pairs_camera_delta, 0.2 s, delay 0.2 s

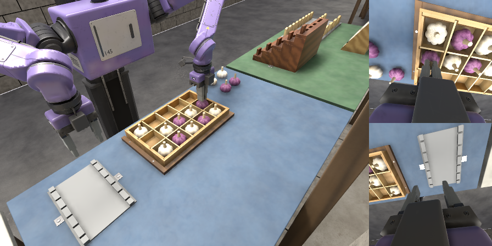R -261 54 579, 5 75 66, -69 50 -52, 60. L 72 -107 891, 5 75 66, -69 51 -52, 8. Base. Camera 582, -5 -75 -66

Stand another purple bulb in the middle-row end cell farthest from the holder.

R: position x=+0 y=+0 z=+0 rotation rx=+0.0 ry=+0.0 rz=+0.0 | L: position x=+0 y=+8 z=+6 rotation rx=-0.2 ry=+0.0 rz=+0.0 grip=+24 | base forward=+0 left=+0 turn_left=+0.0
